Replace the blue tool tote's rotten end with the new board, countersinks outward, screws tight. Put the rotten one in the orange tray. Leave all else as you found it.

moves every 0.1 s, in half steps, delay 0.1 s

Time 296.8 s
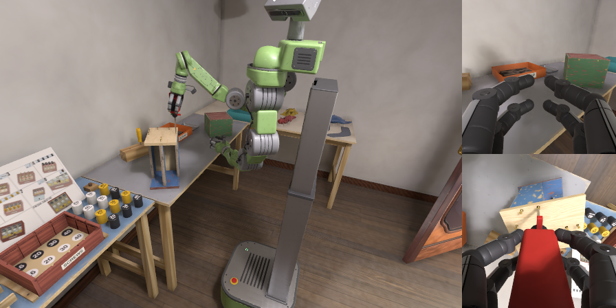C528 R429599550476597500500500400035t519476645i518526645m482524645r482475645e508581550 L480661595451500587587500549011t518514647i518486646m482486647r482513646e526626474

hold
hold
hold
hold
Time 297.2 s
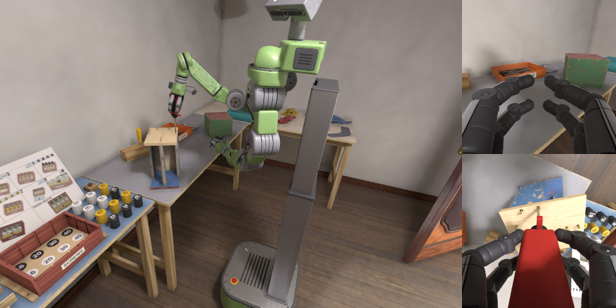C528 R429600550474597500500500400035t519476645i518526645m482524645r482475645e508582550 L480661595450500587587500550011t518514647i518486646m482486647r482513646e526626474

hold
R497542501
R497542501
hold
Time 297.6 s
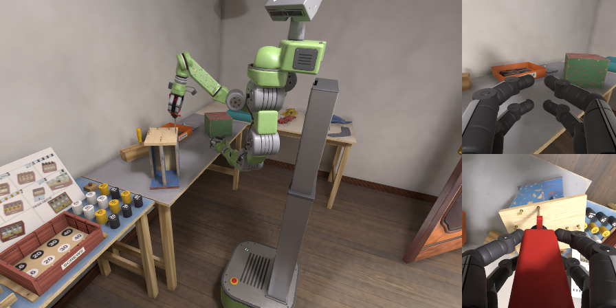C528 R429600550475597500500500400035t519476645i518526645m482524645r482475645e508582550 L480661595450500587587500550011t518514647i518486646m482486647r482513646e526626474

R498542499
R498542499
hold
hold
